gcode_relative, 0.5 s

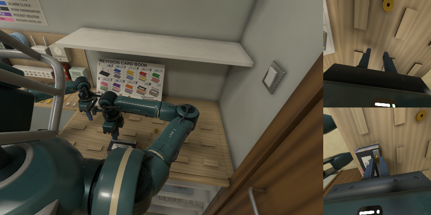R 369 -65 96, 0 0 -100, 100 -3 0, 15. L 521 120 55, 0 0 -100, -100 3 0, 36. Base. Camera -96 -286 700, 76 3 -65, 9 -99 6

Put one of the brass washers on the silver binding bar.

T1 G91 G1 X0.5 Y2.7 Z-12.3 A0.0 B0.0 C0.0 S12.1
